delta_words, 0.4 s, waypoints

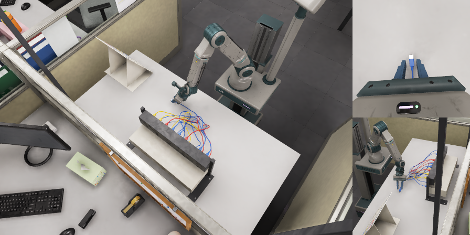R -67 1396 906, -48 85 23, 44 1 90, 28. Base. Camera 1431, -3 88 48, 100 4 0

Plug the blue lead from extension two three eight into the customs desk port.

R down 19 away 1 B500500500
